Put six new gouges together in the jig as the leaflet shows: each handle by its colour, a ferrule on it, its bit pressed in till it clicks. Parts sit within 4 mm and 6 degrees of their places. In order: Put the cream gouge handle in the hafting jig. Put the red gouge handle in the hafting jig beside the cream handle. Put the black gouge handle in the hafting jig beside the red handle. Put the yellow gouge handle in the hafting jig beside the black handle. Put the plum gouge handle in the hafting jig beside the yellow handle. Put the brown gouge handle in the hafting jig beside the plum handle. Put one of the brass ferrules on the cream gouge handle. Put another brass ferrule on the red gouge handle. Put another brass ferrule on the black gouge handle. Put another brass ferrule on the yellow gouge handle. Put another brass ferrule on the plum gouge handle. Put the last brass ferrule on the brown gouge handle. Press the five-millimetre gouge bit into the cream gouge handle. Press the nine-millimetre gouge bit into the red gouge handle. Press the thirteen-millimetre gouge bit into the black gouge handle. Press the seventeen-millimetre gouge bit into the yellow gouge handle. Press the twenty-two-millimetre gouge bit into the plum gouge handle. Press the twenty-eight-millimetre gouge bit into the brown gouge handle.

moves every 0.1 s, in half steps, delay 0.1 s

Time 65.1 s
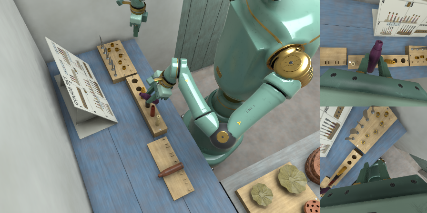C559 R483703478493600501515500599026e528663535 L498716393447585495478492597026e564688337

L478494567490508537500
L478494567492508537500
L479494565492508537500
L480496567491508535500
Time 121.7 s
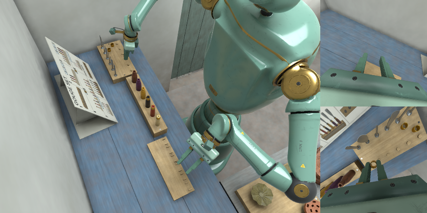C559 R470735467479598498490500599018e518664528 L532715315439560448435500576036e616682292

R544470410
R546472411
R546474411
R544476410
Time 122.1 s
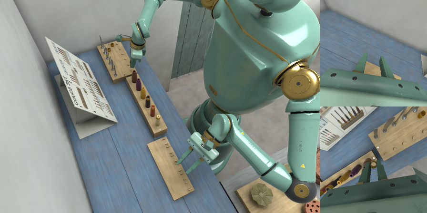C559 R479728448479598498490500599018e512673518 L532715315439560448435500576036e616682292

R545484408
R546494411
R541502420
R536506433
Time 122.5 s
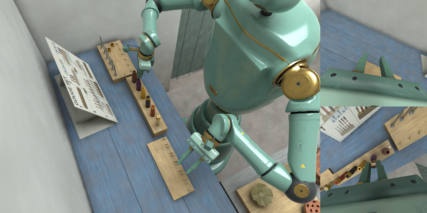C559 R489725429479598498490500599018e504680502 L532715315439560448435500576036e616682292

R524506454
R515504474
R507502488
hold
